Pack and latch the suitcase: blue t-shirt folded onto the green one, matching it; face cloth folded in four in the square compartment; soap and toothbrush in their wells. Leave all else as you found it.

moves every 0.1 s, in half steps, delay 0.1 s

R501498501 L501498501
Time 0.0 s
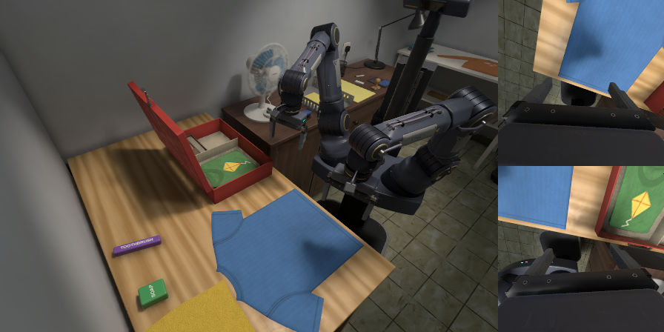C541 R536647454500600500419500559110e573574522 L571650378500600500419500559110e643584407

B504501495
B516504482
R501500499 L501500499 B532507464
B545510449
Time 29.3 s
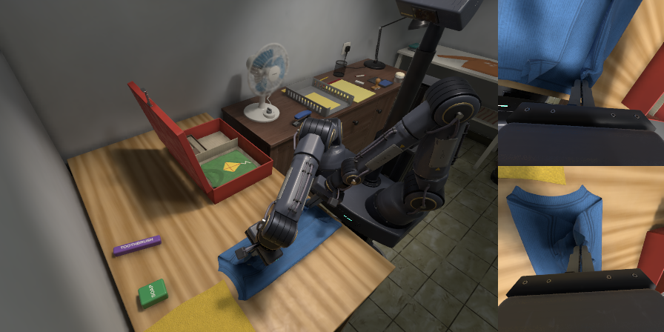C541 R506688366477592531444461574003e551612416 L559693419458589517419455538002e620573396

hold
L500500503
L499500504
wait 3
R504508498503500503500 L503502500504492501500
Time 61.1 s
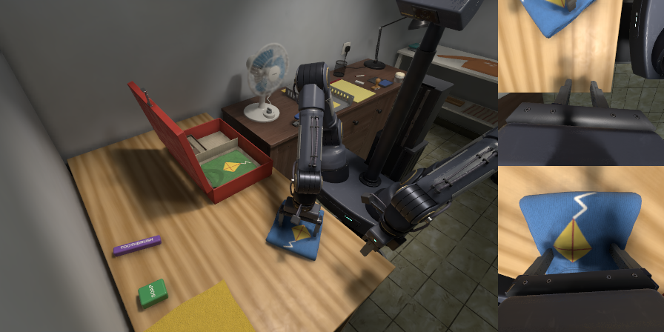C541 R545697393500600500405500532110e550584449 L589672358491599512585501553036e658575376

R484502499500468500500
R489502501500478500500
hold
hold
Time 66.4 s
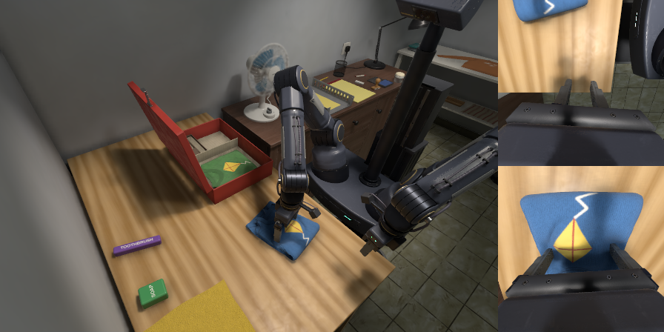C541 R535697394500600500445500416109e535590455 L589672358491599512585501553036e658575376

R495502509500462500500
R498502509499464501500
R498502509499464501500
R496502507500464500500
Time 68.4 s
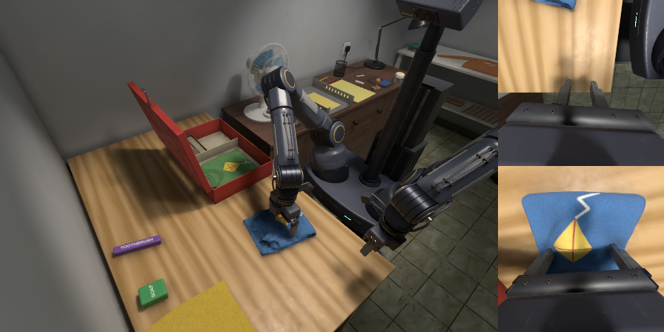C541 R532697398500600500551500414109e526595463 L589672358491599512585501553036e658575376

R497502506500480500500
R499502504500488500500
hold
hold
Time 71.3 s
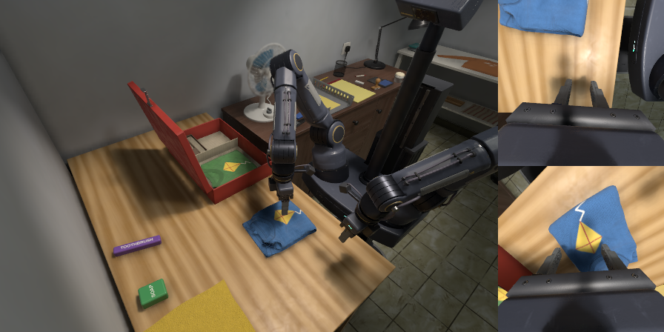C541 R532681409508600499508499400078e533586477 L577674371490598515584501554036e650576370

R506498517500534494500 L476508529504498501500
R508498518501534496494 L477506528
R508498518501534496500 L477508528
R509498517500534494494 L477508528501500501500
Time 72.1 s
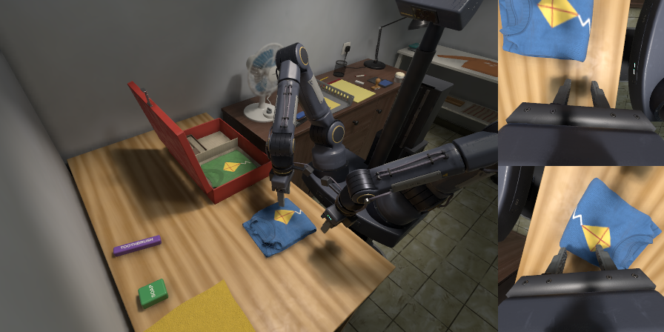C541 R535681415514599493458499409056e538582484 L566679383489598518584500555039e639578365

R509504514497530497500 L480512525
R509504511497530497496 L481512523
R509506511497530497500 L483512522
R508508510500528497497 L483512522
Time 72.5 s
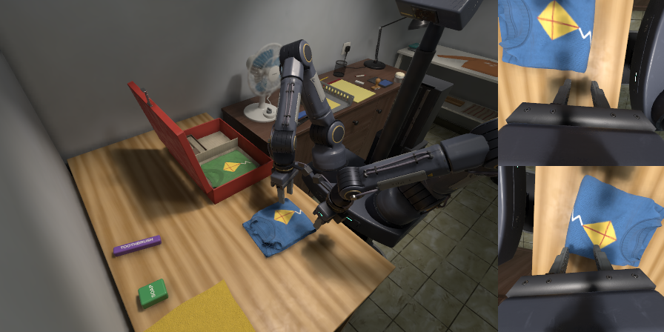C541 R537682417513598488439499421047e541580487 L562681388489598517584500555039e632579364

R509508511500526497500 L484512521
R509508508499524499496 L485510519
R508508510499522499500 L487510518
R506506508499520499500 L489510517
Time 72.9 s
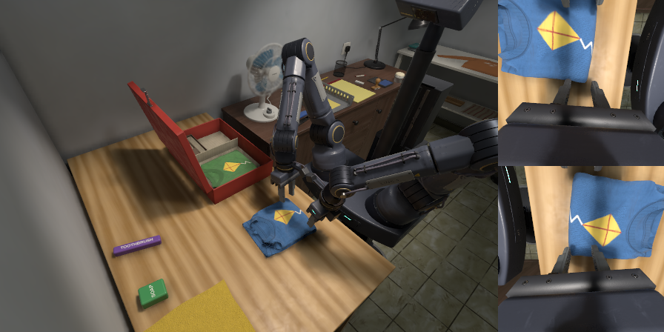C541 R538684419512598485425499434040e543579488 L558684392489598518584500555039e626580364

R506506508499520499500 L489510515
R505506507499516499500 L492506512
R504502504499510499500 L496504507
R503500503500504500497
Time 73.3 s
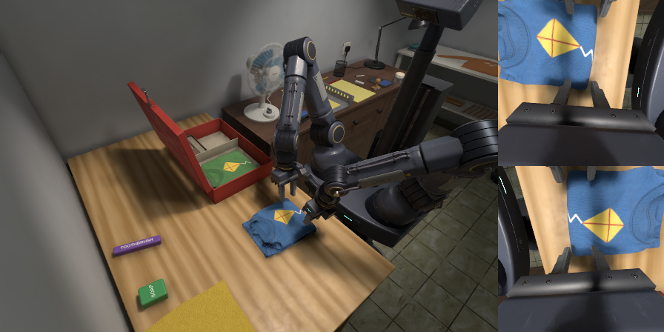C541 R539686421511598483417500445040e545578489 L556686395489598518584500555039e622581364

R501498501500500500497
R501500499500498500497
hold
hold
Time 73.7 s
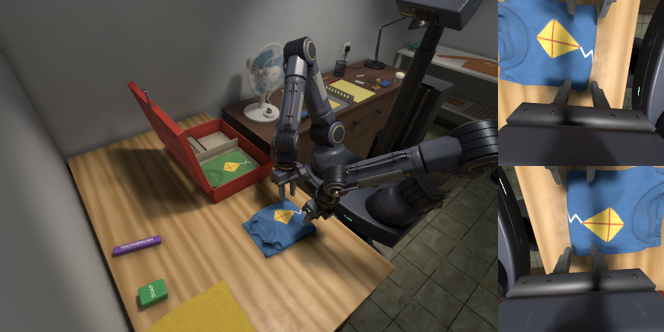C541 R539686421512598483416500445037e545578489 L556686395489598518584500555039e621582364

R501498501
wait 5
R503498500
hold
hold
hold
R499512499500504500500 L494512497500504500500
R496526499500508500500 L488526495500508500500
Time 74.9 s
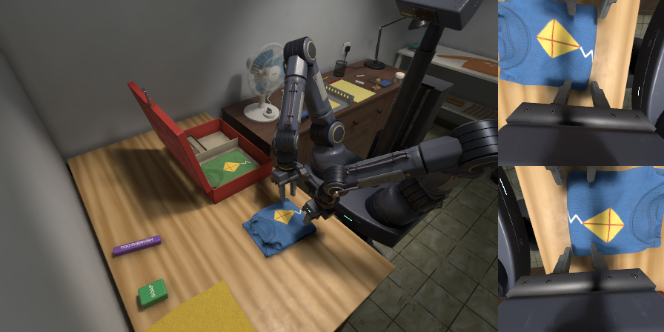C541 R539686420511598483417500445037e545578489 L556686395489598518584500555039e622582364

R497534500 L491534495
R500532500 L499530499
R503526500 L503526503
R501522501 L504524501500500500497
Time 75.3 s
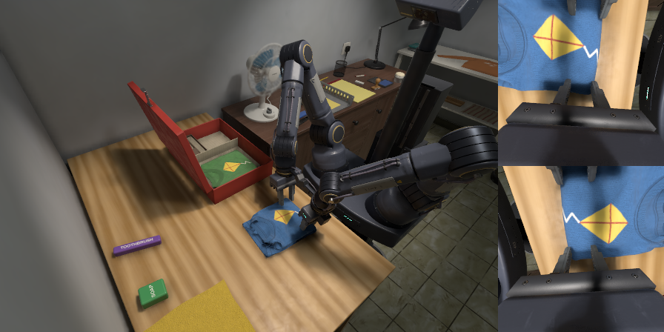C541 R538692420511598482415500448037e541580486 L554692394489598518586500552039e616584362

R501518501 L503518500
R501514501 L501512501
R503508500 L501508501500500500509
R501504501
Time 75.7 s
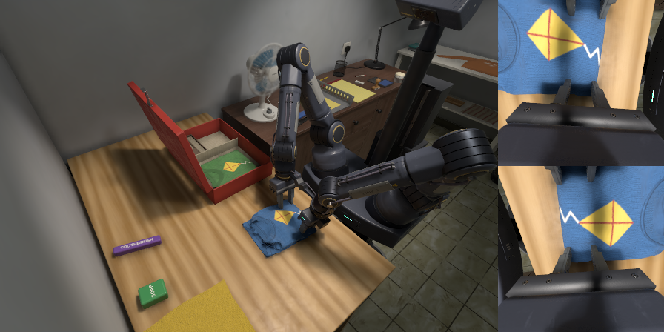C541 R538696420511598482415500448037e539581483 L554696394489598518586500552039e614586362

hold
hold
hold
hold
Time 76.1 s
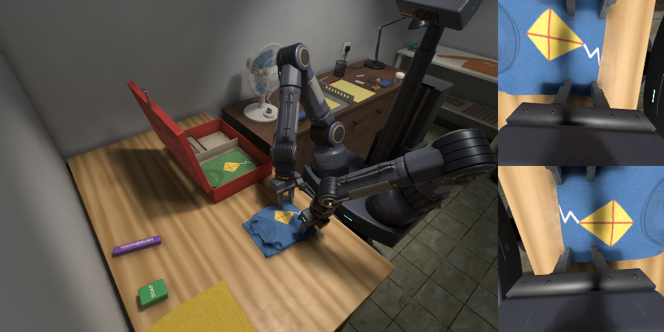C541 R538697420511598482415500448037e539581483 L554697394489598518586500552038e613586362

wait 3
R500504500500500500496 L500504500500500500496
R499504499500500500490 L499506499500500500490
R497504497 L497504497
R496504499500502500490 L496504496500500500490
R496504499 L499506499500500500496
R496504499500500500490 L499504499500500500490
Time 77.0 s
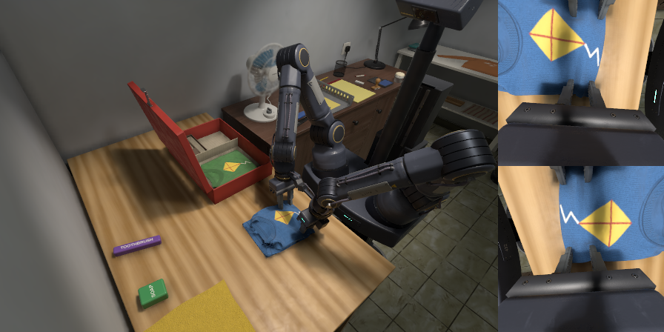C541 R538697420511598482414500448027e538582482 L553697394489598518586500552028e613586361

L499504499
R499504499500500500495 L499504499500500500495
R497502497 L497504497
R496504499500500500495 L497504497500500500494
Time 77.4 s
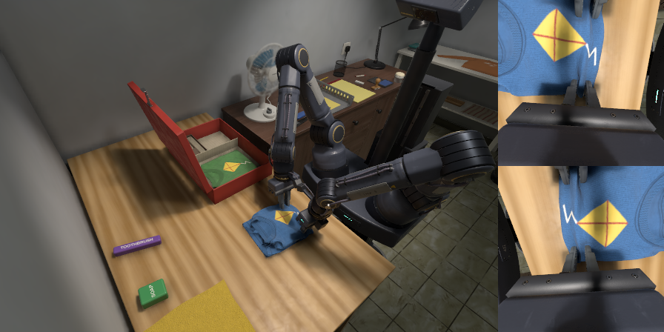C541 R537697419511598482414500448014e538582482 L552697393489598518586500551015e613587361

R496504499 L497504497
R497502500500500500497 L497504497500500500496
R496504499 L497504497
R496504499 L497504497500500500495
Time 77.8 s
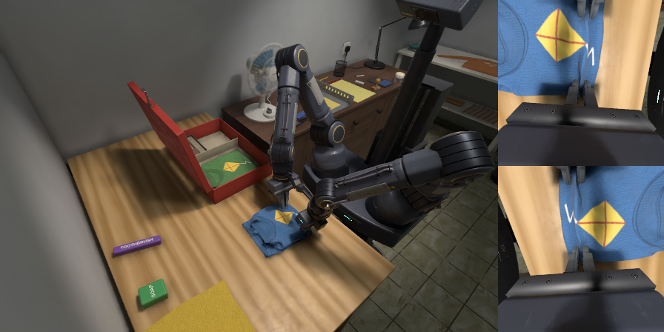C541 R536697419511598482414500448006e538582482 L552697393489598518586500551010e612587361

R496504499 L497506497499500499495
R496504499 L497506497
L499504499
R499504499
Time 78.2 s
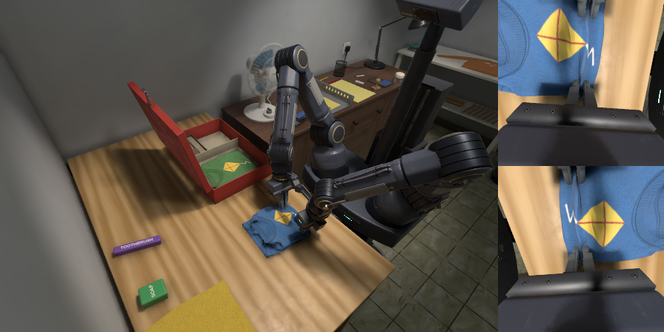C541 R535697418511598482415500448006e537582482 L551697392490598518586500551008e612587361

hold
hold
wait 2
R503502503501500501506
R504502504501500501513
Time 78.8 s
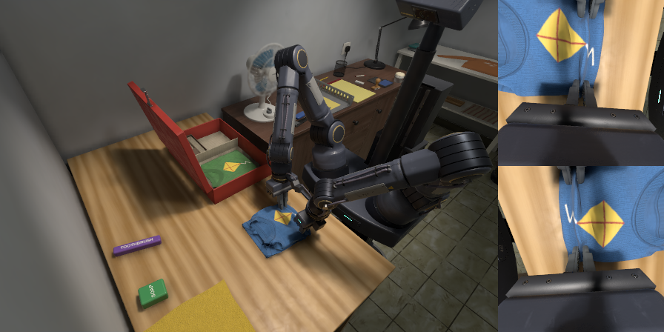C541 R535697418511598482414500448006e537583482 L551697392490598518586500551008e611587361

R506502505500500500500
R509502505500500500517
R509502505
R509502505500500500507
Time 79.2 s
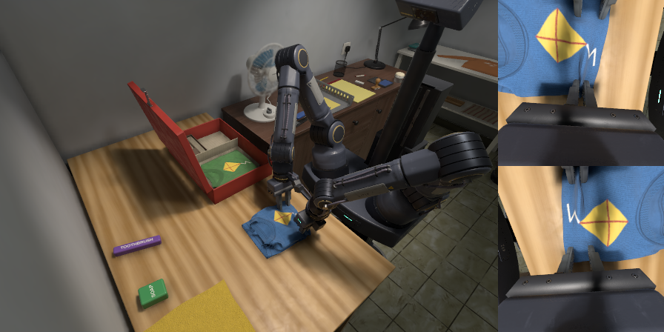C541 R536697419511598482414500448027e538582482 L551697392490598518586500551008e612587361

R510502507
R509502505500500500507
R510500507
R509498505500500500507
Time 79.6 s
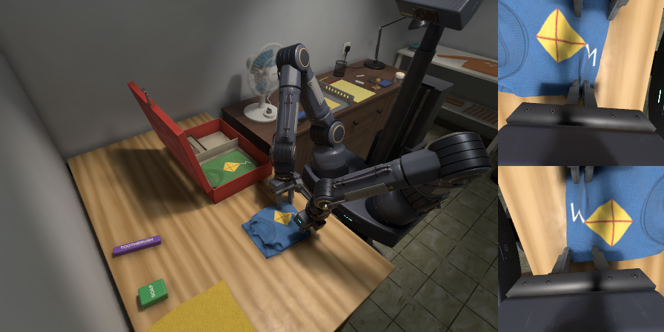C541 R538697420510598482414500448040e538582482 L551697392490598518586500551008e612587361

R509498505497500503500
R509496505496500507506
R509496505495502509500
R506500503493502510500
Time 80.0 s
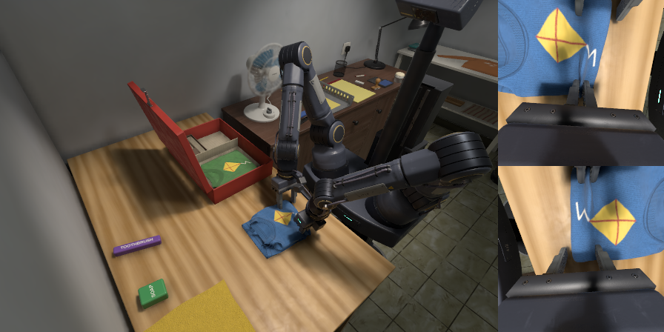C541 R539696421507598480414496448053e541580484 L551697392490598518586500551008e612587361

R504506501495502509500
R503508500497500506500
hold
hold
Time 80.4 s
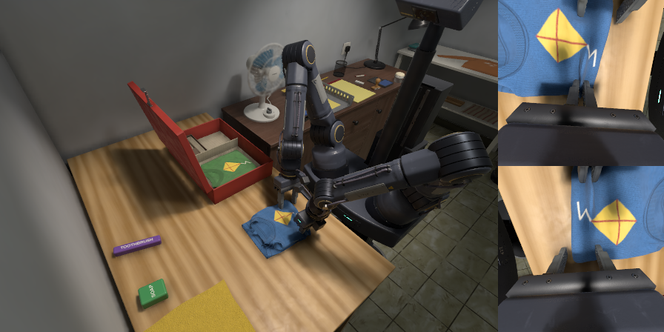C541 R540697421502597477415489449053e543579483 L551697392490598518586500551008e612587361

hold
R500500500500500500493
R497502500500500500487
R496502499
R497500497500500500489
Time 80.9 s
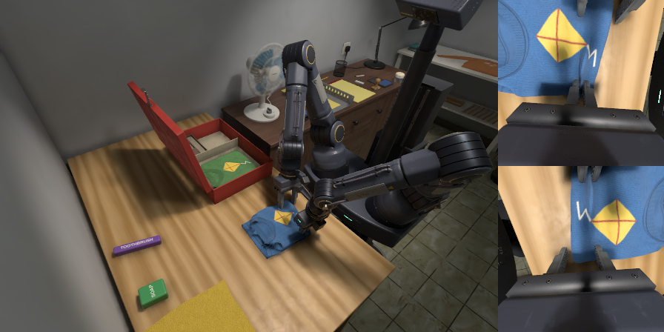C541 R539697421501597477415489449045e543579483 L551697392490598518586500551008e612587361

R497500497
R497500497501500499494
R494500497
R494502497500500500493
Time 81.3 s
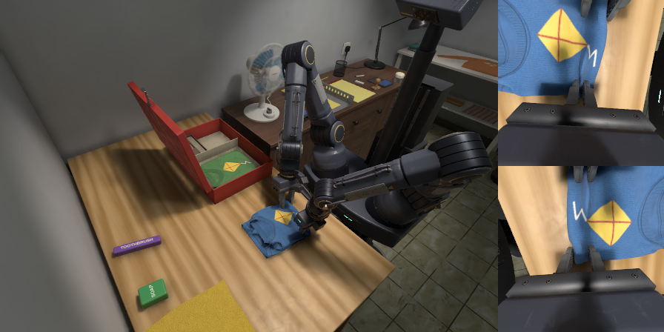C541 R538697420501597477415489449029e543579483 L551697392490598518586500551008e612587361

R494500497
R497500497500500500494
R496500496501500499500
R494502497503500497493
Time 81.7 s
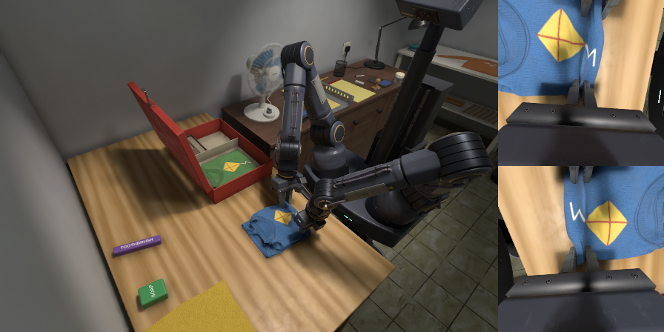C541 R537697419501597477415489449017e542580483 L551697392490598518586500551008e612587361

R494500497503500494500
R494500497503500494495
hold
R496502499503500497495
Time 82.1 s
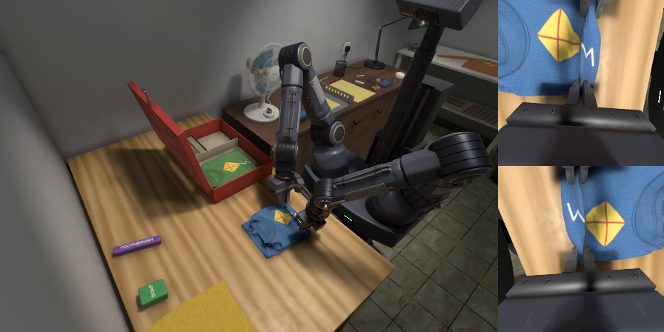C541 R536697419505598478414493449009e540581482 L551697392490598518586500551008e612587361

R499502499503500497495
R500502500503498497500
hold
R499502501501500499500
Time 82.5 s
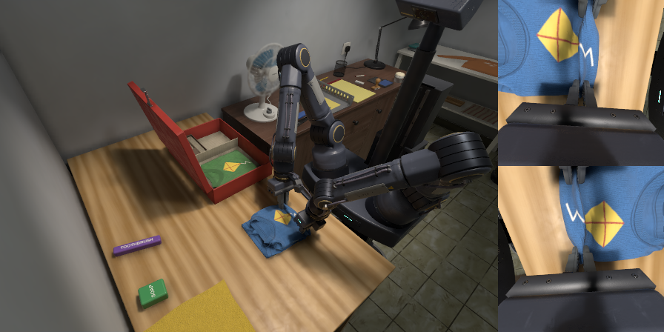C541 R535697418507598480414495448007e539581482 L551697392490598518586500552008e611587361

hold
hold
R501502501
hold
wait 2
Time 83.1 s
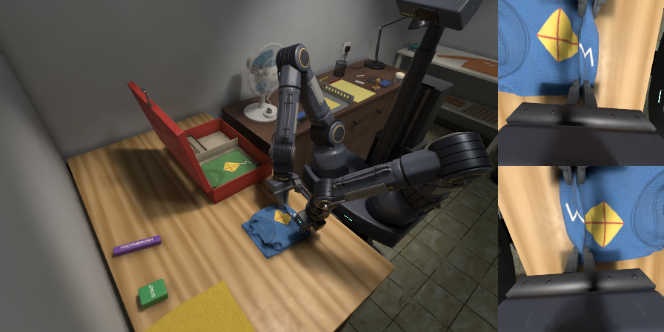C541 R535697418508598480414496449007e538582482 L551697392490598518586500552008e611587361

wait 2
R499486501499500501500 L500490500499500504500
R497470500499500504500 L499474499496498507500
R499458499497500506500 L500460500495498509500
R500452497496500507500 L500452500495498509500
